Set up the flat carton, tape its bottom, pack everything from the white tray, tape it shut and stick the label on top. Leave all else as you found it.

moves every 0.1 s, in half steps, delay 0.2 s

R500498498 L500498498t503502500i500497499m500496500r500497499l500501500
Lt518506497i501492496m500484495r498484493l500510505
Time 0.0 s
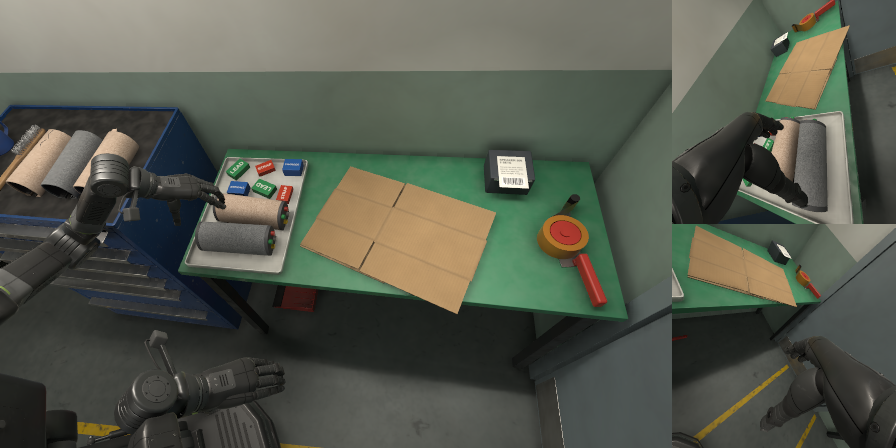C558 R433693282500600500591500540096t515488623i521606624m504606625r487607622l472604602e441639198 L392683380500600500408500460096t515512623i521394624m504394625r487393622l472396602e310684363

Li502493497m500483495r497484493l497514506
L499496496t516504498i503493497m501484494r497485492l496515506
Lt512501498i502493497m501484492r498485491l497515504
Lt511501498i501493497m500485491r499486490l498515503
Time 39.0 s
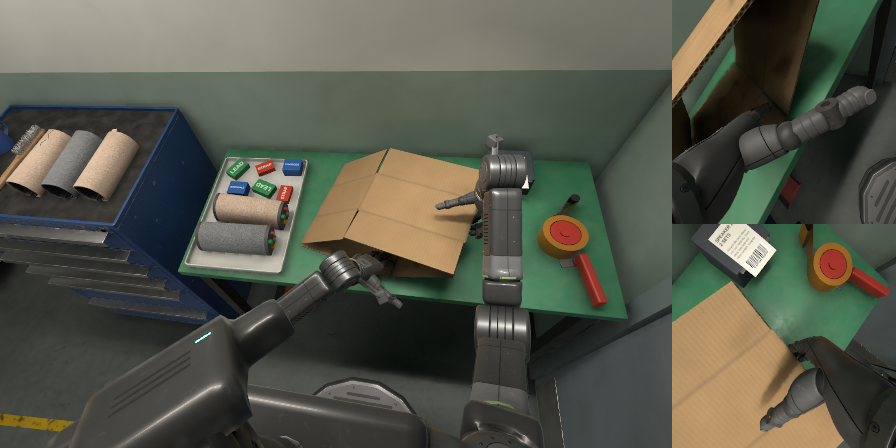C558 R552698377437575519576565494096t515488623i521607624m504606625r487607622l472604602e556680298 L494735347489599488439483422096t623485540i527357598m504344599r483357600l483460555e417702297

R428462526507506472500e496462531 Lr500509508
R426470528507506470500e488458535 Lm507513513r498508507
R422474529506504468500e477454541 Lm505513513r495508507
R422482527506504466500e467456539 Lm503513513r494508506
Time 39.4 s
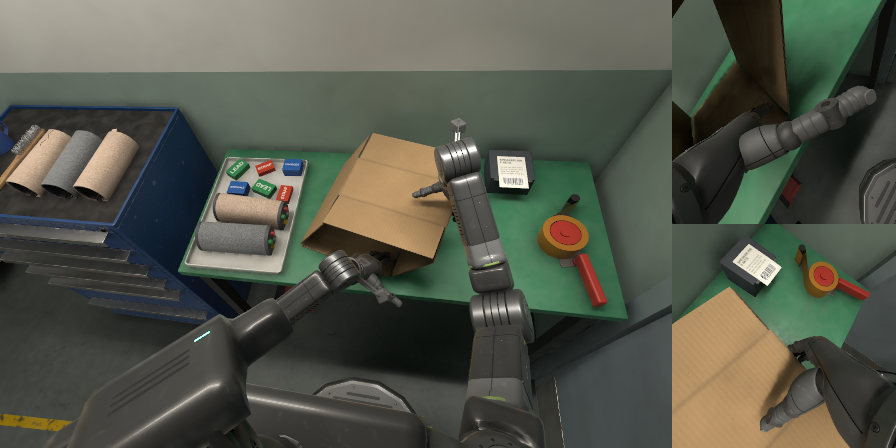C558 R539690382453585526586550492096t515488623i521605624m504606625r487607622l472604602e556674304 L494735347489599488440484422096t623485540i527357598m507345600r485359602l483460555e417701297

R426488526506504466500e456458539 Lm501513513r493508506
R432494525507502470500i499498500e451462534 Lm501513513r494507505
R439498524505500475500e455462529 Lm502513513r497505504
R451502520503500481500i499499500e461468522 Lm504513513r500503504
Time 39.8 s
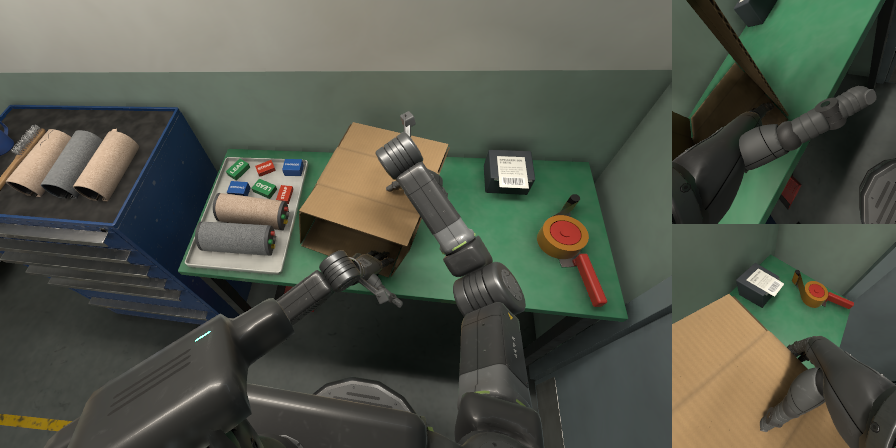C558 R525687388474592530595529491096t515488623i521604625m504606625r487607622l472604602e550665312 L494735347489599488439484422096t623485540i527357598m503346601r481361603l483460555e417702298

R464510515501500485500t497501500i500501500e468476516 Lm506513513r504502503
R477516508i500503500e481488510 Lm508513513r507501503
R487518505t493504501e491492506 Lm509513513r509501501
Rt491506502e498496502 Lr510502501
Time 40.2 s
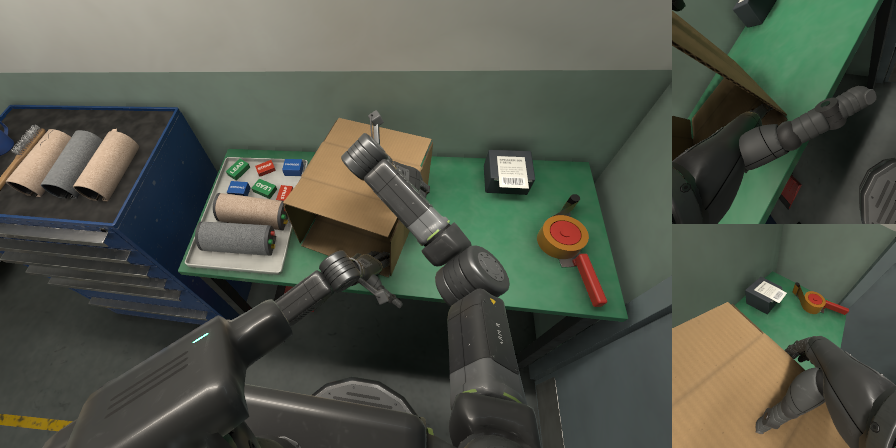C558 R516686392485593533598519492096t521484622i521604625m504606625r487607622l472604602e542658316 L494735347489599488439484422096t623485540i527357598m503345600r481360603l483460555e418701298

Rt489508502 Lr508499498
Rt488510503 Lm503513513r505499498
Rt487511503 Lm501513513r498501500
Rt487512503 Lm499513513r491502502
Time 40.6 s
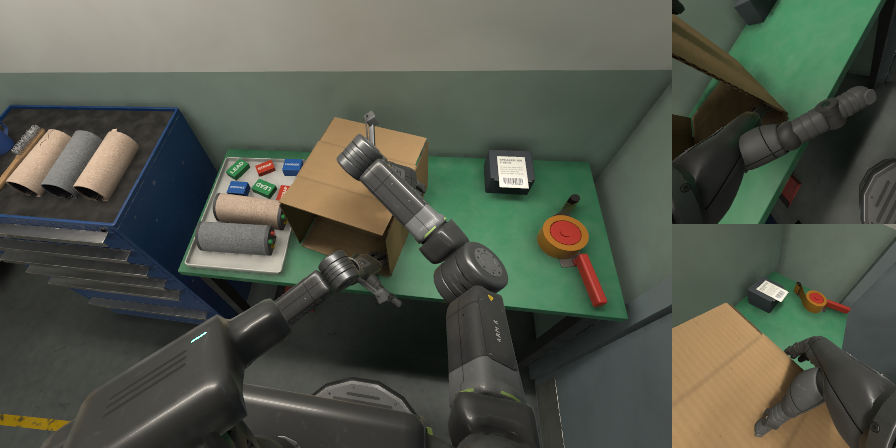C558 R515687393485593534598519492096t520482621i521604625m504606625r487607622l472604602e541656317 L493735347489599487440483422096t623485540i527357598m507344599r489358600l483460555e417701297

Rt487513503 Lm498513513r488505504
Rt487513503 L494520491r489506505
Rt486514503 L490510492491502506500m502513513r490508507
R504518497495500495500 L482502491496502501500m505512513r495506506
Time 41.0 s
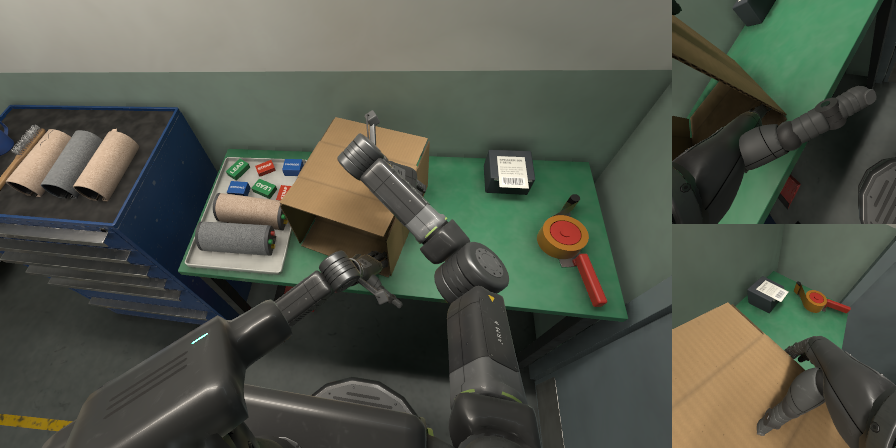C558 R515686393484593534598520492096t518484622i521604625m504606625r487607622l472604602e541656317 L494735347489599487439483423096t623485540i527357598m502344599r481359601l483460555e418701297

R502518498t487514502 L466492490507500493500m507511511r502505506e448502492
Rt487515502 L447486488515500485500m506508509r511501502e418504477
L431488489520498478500m502501502r510496497e396504455
Rt487515502i501502499 L427488490519496474500m498494494r505495495
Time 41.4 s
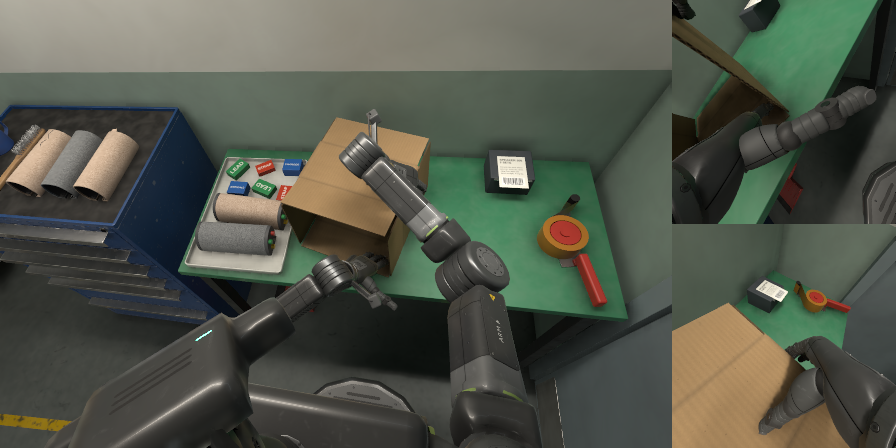C558 R515686393484593534597520491096t516485622i520604625m504606625r487607622l472604602e541656317 L490734346493599492438490422096t623485540i527357598m508354610r477365607l483460555e413702296

Rt487515502i501502499 L433488490510494468500m496493492r500496496
Rt488516502 L444482492500492465500m496494493
R503520495t488516503i501502499 L456480494489490463500r499499499
Ri501503499 L467478496485490464500
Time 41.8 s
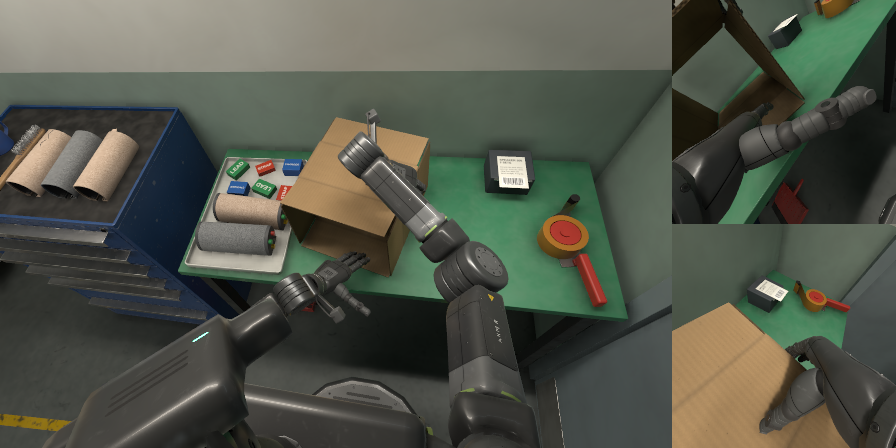C558 R515686393484593534597521491096t515486622i521605625m504606625r487607622l472604602e541656317 L478731344514599503440511420096t623485540i527357598m506349605r484360603l483460555e393702286

Rt488517503 L475478497481490465500
L479478496480490467500
Rt487516502 L481480496478490468500
L479480496478490468500
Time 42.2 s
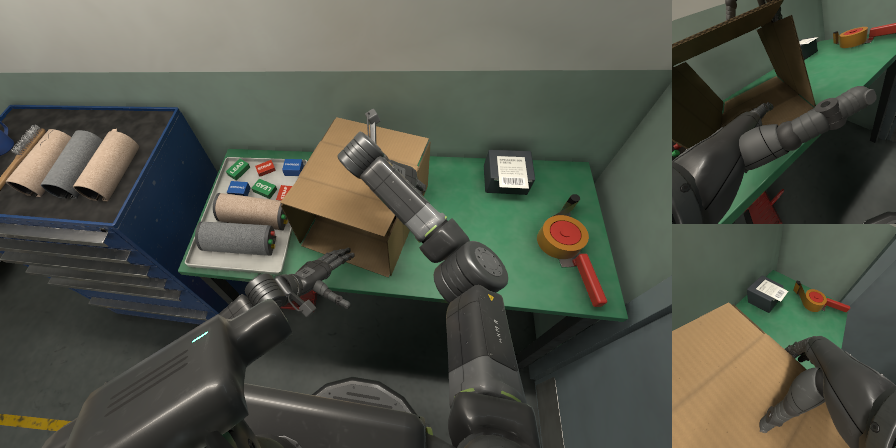C558 R515686393484593534597521491096t516488623i521606624m504606625r487607622l472604602e541656317 L472726343537593495449516415096t623485540i527357598m505347602r483359602l483460555e380699279

L479480496480490467500
Rt487515502 L481480496480490467500
L481480496479490465500
L481480496477490466500
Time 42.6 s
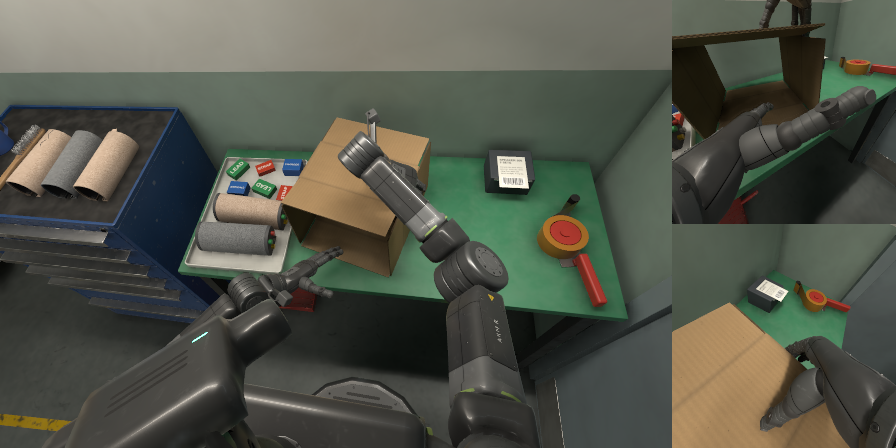C558 R515686393483593534597521491096t515488623i521607624m504606625r487607622l472604602e541656317 L468722342557581486459513410096t623485540i527357598m505347602r483359602l483460555e373695275

Rt487514502i500499500 L483480495478490468500
L483480495478490468500
L483482495480490467500
L483482495480490467500
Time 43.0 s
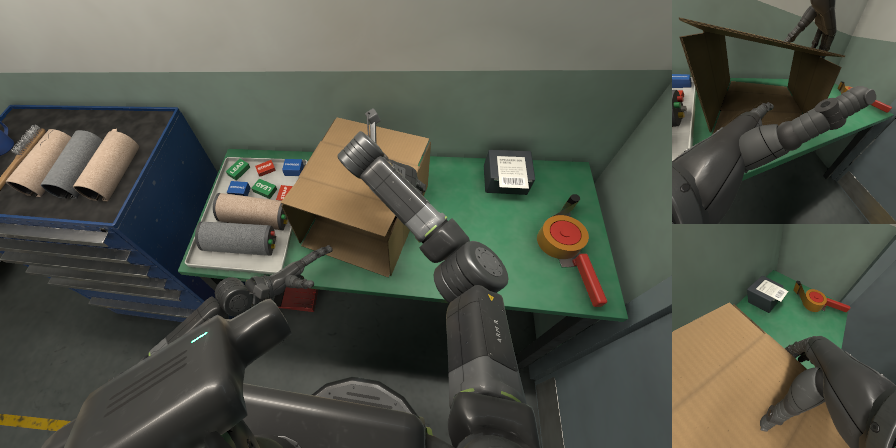C558 R515686393484593534597521491096t515488623i521606624m504606625r487607622l472604602e541656317 L465717340575562479468508406096t623485540i527357598m505347602r483359602l483460555e367691272

Rt487515502 L483482495480490467500
L482480493477490466500
L484480493477490466500
Ri500502499 L486480492479492465500
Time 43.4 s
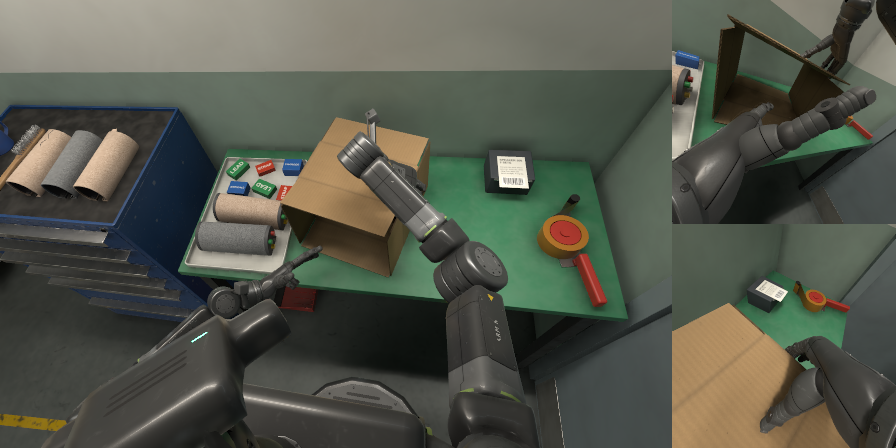C558 R515686393484593534597520491096t515487623i521605624m504606625r487607622l472604602e541656317 L462713339589541478475501403096t623485540i527357598m505347602r483359602l483460555e363689268

L486482492480492467500
Rt488517502 L487484494482492471500
L491488496486494478500
L496492499491496485500
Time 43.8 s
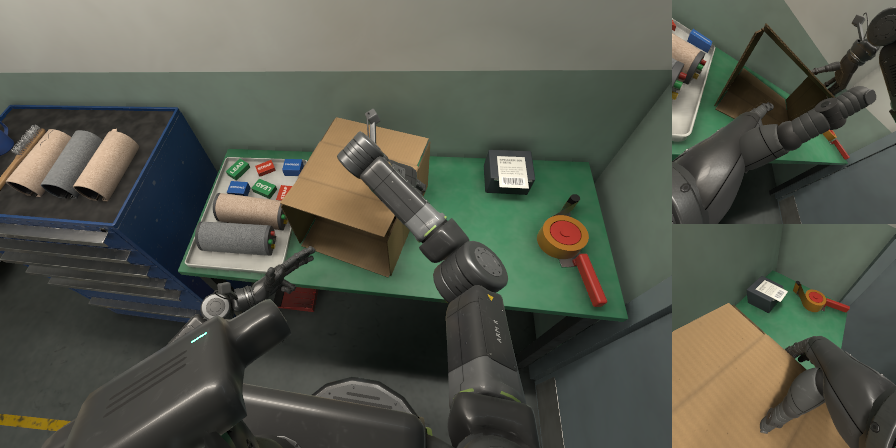C558 R515686393484593534597520491096t515487623i521605624m504606625r487607622l472604602e541656317 L459708338597516479480492402096t623485540i527357598m505347602r483359602l483460555e366691259

Ri501502499 L500496500
hold
Rt488517502
hold
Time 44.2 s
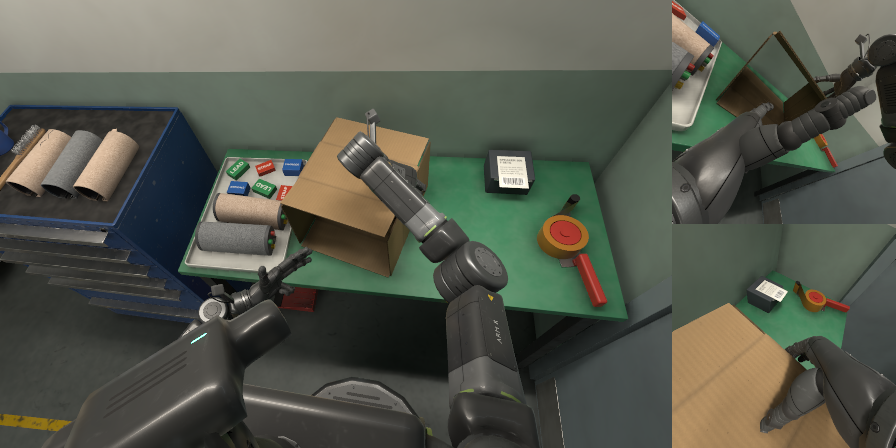C558 R515686393484593534597520491096t515487623i521605624m504606625r487607622l472604602e541656317 L457706337598506481482488402096t623485540i527357598m505347602r483359602l483460555e369693255

hold
Ri501503498
Rt488518502
Ri501503498 L504500499
Ri501503498
Rt488517502
hold
Ri500503498
hold
Ri500504498 Lt500494503
Lt494470514l501500503
Rt489516502 Lt475441526i500499499r499498498l498502519
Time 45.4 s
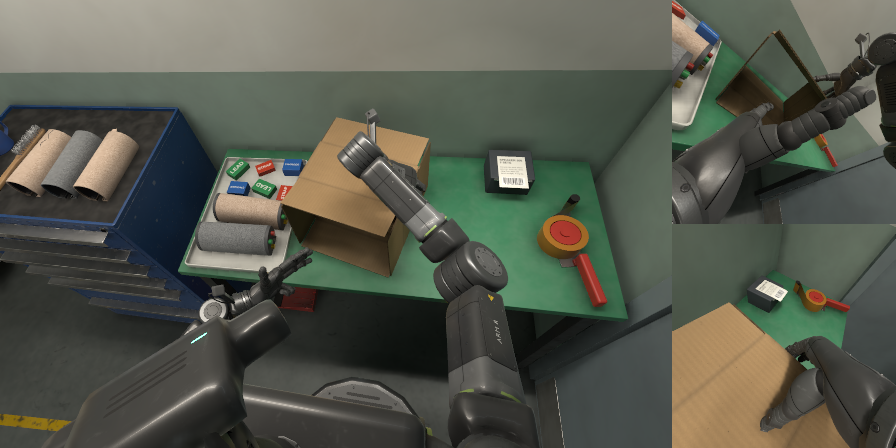C558 R515686393484593534597521491096t515488623i521607624m504606625r487607622l472604602e541656317 L458707337598507481482488402096t623485540i527357598m505347602r483359602l483460555e369693255

Rt488515502 Lt446425530r499497497l486481545
Rt488514502 Lt437438522r499496496l477433540
Rt488513501 Ll480418514
Rt488512501i501504498 Ll491435486
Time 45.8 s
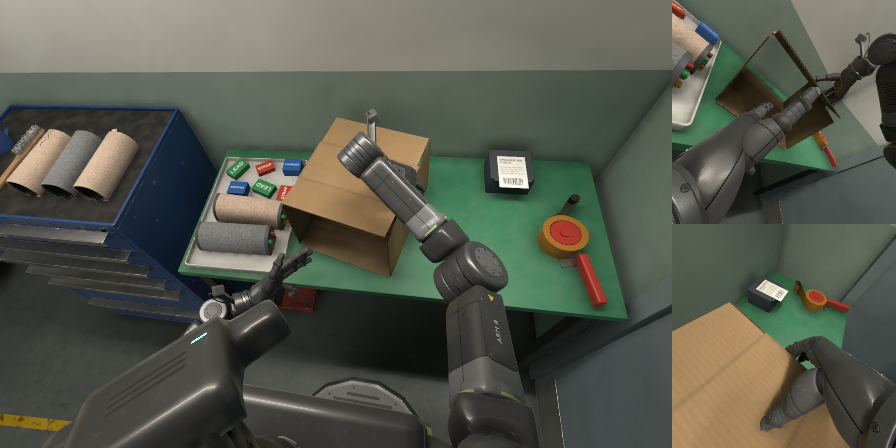C558 R515686393484593534597521491096t515488623i521607623m504606625r487607622l472604602e541656317 L458707337598506481482488402052t593419568i527357597m505347602r483357600l473458588e369693255

Ll500476486
Rt488512501 Ll501492493
R505522495t488511501 L496494509496500503500l501496496
R507522495e504502499 L484488521493500505500
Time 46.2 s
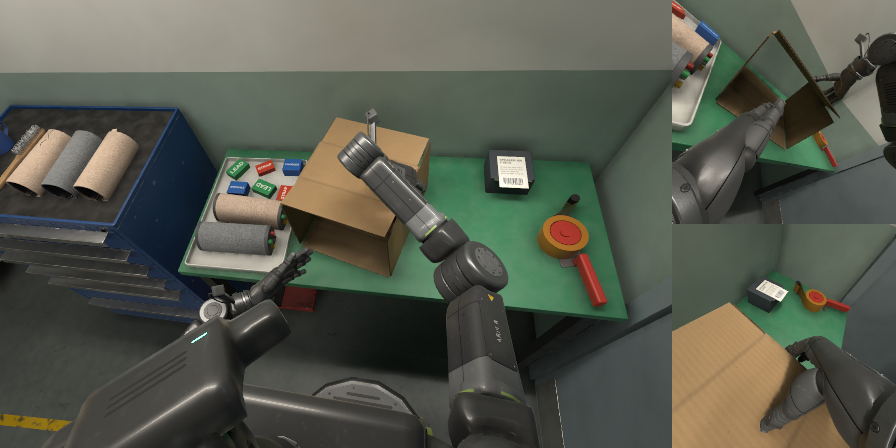C558 R515686393484593534597521491096t515487623i521607623m504606625r487607622l472604602e541656317 L458707337598507481482488402029t556396574i527356597m505347602r482355598l460381589e369693255

R509522494t489511501e510498498 L462476544486500511500
R513522493t489511501i500501500e512498498 L441466566481500516500
R513522493t489510501i500499500e512498498 L428458583477500519500
R515522493e514500497 L428456591475500521500
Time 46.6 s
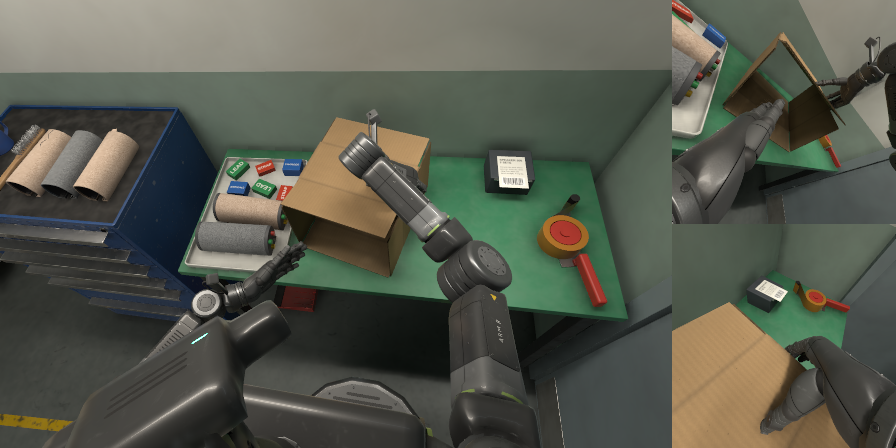C558 R516686392484593534597521491096t514486622i522607624m504606625r487607622l472604602e543655318 L453704342598510481483481403029t555396574i527356597m505347602r482355598l460378585e364690260

R513520491t490510501i500498501e512498498 L461464597481500516500
R511520492t490510501e508498499 L505478603488498510500
Re502498500 L548492568494494503500
L569498519498490502500
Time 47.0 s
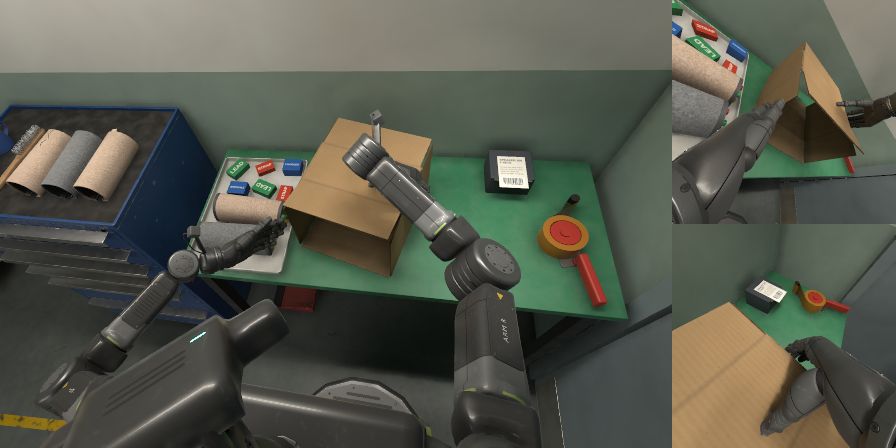C558 R517686392484593534597521491096t513485621i522606624m504606625r487607622l472604602e546654317 L441697361596518478486465407029t555396574i527356597m505347602r482355598l460377585e354676277

L578500483500484502500
Rt491509501 L579498477502480500500
L582498482502480498500e530532507
Rt492507500 L586496494500484498500i500501501e558560503
